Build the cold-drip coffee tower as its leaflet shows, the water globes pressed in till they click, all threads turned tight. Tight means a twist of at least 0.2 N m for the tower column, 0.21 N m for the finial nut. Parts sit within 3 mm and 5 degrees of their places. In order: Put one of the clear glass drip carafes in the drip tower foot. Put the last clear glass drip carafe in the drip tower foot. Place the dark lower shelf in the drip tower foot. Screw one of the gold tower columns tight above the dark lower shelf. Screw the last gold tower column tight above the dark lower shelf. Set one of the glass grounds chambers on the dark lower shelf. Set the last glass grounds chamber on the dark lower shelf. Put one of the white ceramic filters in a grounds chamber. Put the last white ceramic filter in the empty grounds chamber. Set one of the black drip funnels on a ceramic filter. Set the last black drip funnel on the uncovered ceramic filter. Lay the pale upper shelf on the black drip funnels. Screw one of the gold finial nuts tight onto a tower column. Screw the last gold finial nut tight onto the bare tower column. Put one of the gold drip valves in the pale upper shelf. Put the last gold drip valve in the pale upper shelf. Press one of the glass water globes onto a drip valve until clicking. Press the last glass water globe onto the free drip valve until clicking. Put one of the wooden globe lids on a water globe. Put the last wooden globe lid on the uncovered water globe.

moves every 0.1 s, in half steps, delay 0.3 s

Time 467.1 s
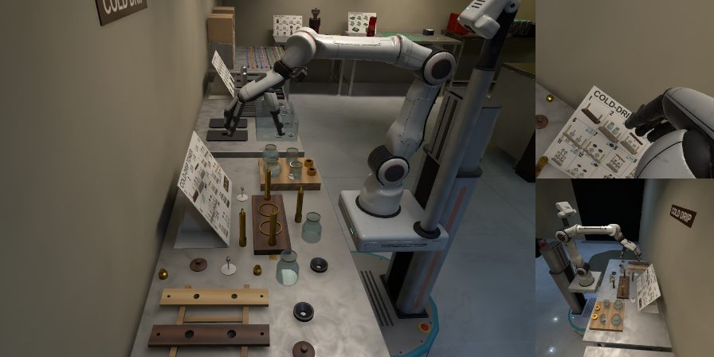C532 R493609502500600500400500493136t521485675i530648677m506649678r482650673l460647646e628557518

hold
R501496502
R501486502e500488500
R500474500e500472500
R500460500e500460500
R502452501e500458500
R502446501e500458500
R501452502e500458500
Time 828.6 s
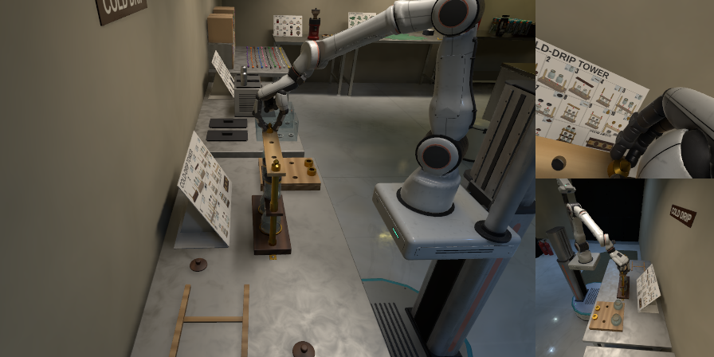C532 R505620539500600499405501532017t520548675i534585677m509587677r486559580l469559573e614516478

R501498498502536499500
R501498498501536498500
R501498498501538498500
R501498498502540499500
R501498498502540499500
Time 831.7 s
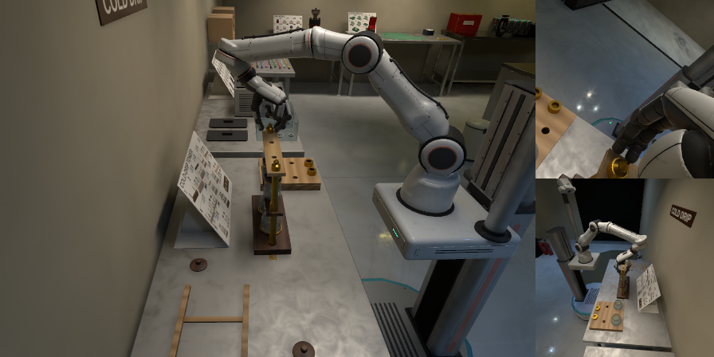C532 R504620539500600500600500506036t521538677i534595678m509595678r486559587l469557579e566544493

hold
R502498499500474500500m500501500r500500503
R503498497500434500500r500499502
R503496495501408502500
R502496493501400502500
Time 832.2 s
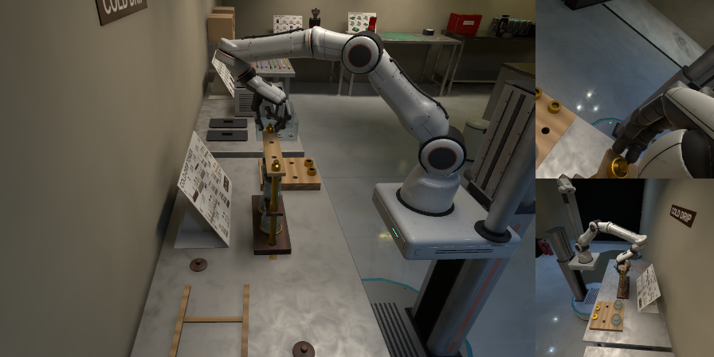C532 R504620540500600500600500508036t521537677i534595678m509595678r485558592l469555584e566544493

R503496495502398501500
R503496495502400501500
R503496495502402501500
R503496497502402501500
R505496496501402502500
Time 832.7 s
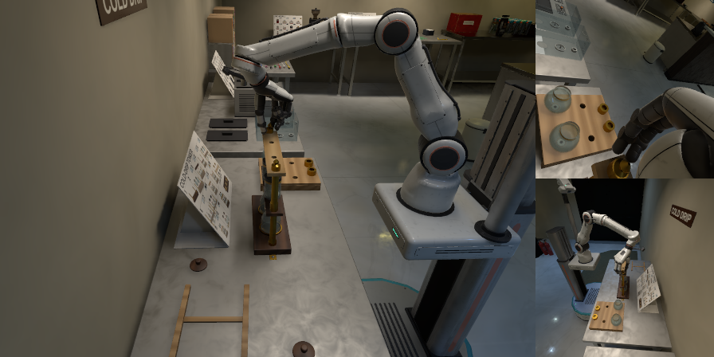C532 R504621539501600499558500581037t521537677i534595678m509596678r486557594l469555584e581529482

R505496496501408502500
R505496496501414504500
R506496498501424504500
R504496501501442504500
R502496501499454504500
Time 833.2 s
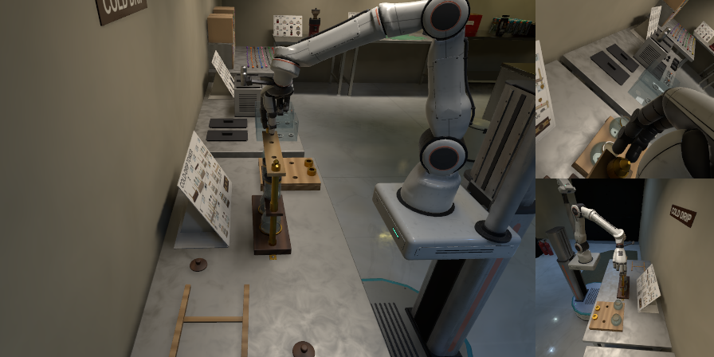C532 R505621538502600500473501596037t521537677i534595678m509596678r486557594l469555584e605518476

R502496499499460502500
R502496499501462502500
R502498501501462502500
R502498501499462502500
R502498501499464502500
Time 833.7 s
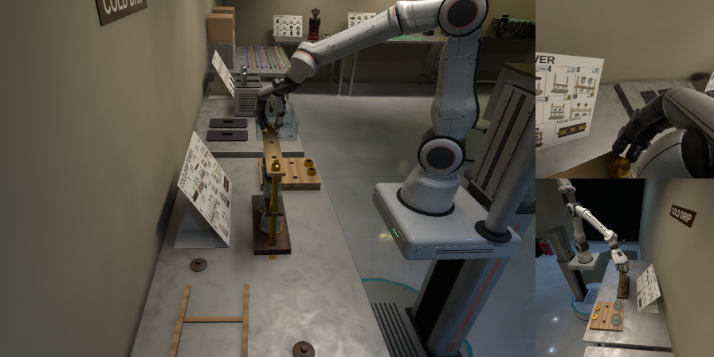C532 R505621538502600500430501571037t521537677i534595678m509596678r486557594l469555584e615516474

R501496502499464502500
R501496502499464502500
R501498502499464502500
R502500501498464501500
R502498501498460501500
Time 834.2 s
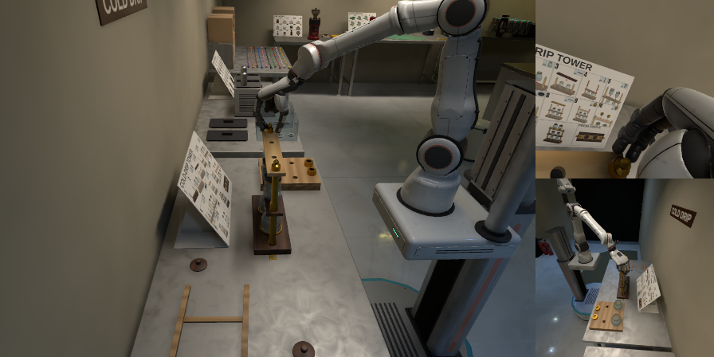C532 R505620538501600501410501543037t521537677i534595678m509596678r486557594l469555584e616516475

R501498502498452501500
R501498502499450502500
R501498502499448502500
R500498500498440501500
R501500502498428499500
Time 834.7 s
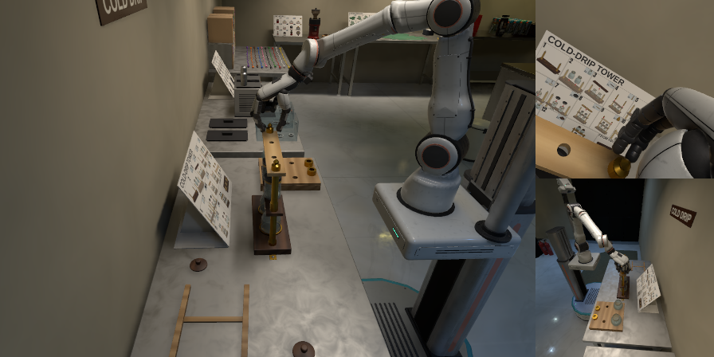C532 R506620539501600501400501505037t521537677i534595678m509596678r486557594l469555584e613517480

R501500504498420499500t500502500i500498500m500498500
R499500502498412499500t500504499m500499500r500500499
R499500502498406499500t500502500m500498500r501500500
R501500502498436499500t501507498i499497499m500498499r500500499
Rt500499500i500499500m500499500r500500501
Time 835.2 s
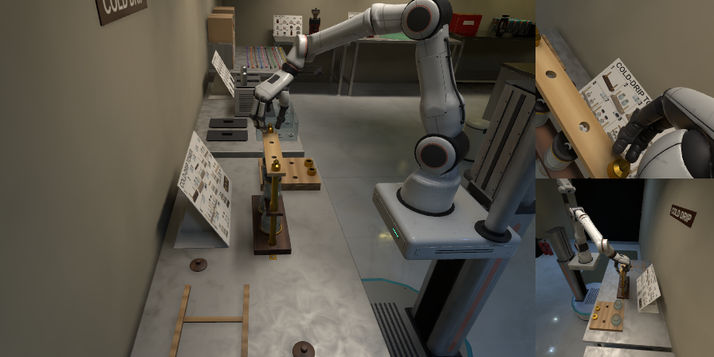C532 R506620539500600502417501444035t521538677i534594678m509595678r486557594l469555584e603522492

R501498498497496497500t500503500i500496500m500496500
hold
Ri500496500m500496500
Rt500503500i500497500m500496500
Rt501509498i499495499m500496499r500501498l501500499
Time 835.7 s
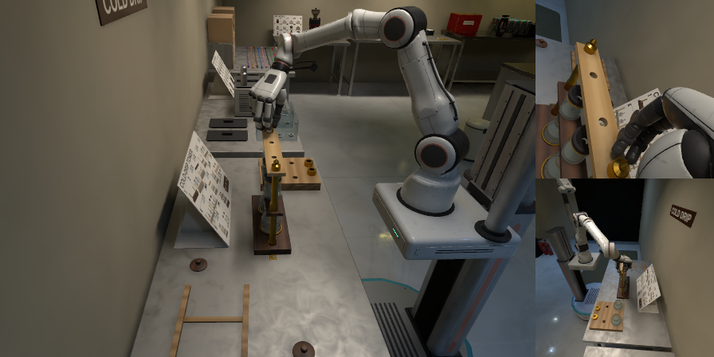C532 R505620540500600500444500417028t521542676i534591678m509592678r486557594l469555584e592529501

Rt502521494i498490497m500491496r500500496l501501496
Rt501517494i498491497m500493496r500500496
Rt501514496m500493498r500500496l501501496
R501498498501514502500t502519494i498489497m500490497r500500496l501501497
R503498497501552502500t503527490i498485495m499487495r500500496l501501497
